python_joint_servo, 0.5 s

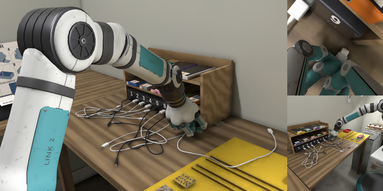R joints -29 22 98 -9 33 131, 640 300 6, 44 15 -89, -6 -98 -19, 13, tips 0 -13 133, -21 7 91, 9 15 132, 14 2 116, 9 -9 117. Torso joints 420. Base. Camera 103 -381 459, 45 83 -34, 86 -50 -7
arm.servo_j([-0.509, 0.380, 1.714, -0.154, 0.575, 2.289])
arm.gripper.move(0.013)
arm.move_thumb(0.000, -0.013, 0.133)
arm.move_index(-0.021, 0.007, 0.091)
arm.move_middle(0.009, 0.015, 0.132)
arm.move_ring(0.014, 0.002, 0.116)
arm.move_little(0.009, -0.009, 0.117)
torso.move(0.420)
base.move(0.000, 0.000, 0.000)

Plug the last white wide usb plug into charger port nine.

arm.move_thumb(0.000, -0.014, 0.133)
arm.move_index(-0.021, 0.007, 0.092)
arm.move_middle(0.009, 0.016, 0.132)
arm.move_ring(0.014, -0.001, 0.114)
arm.move_little(0.010, -0.007, 0.115)
